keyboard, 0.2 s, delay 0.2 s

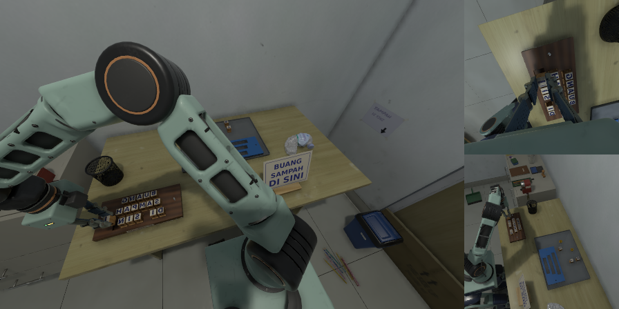R -413 513 168, 7 99 9, -28 -7 96, 21. Base. Camera 603, 0 76 65, 100 0 0

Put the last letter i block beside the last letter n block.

> d1 f11 s1 x21
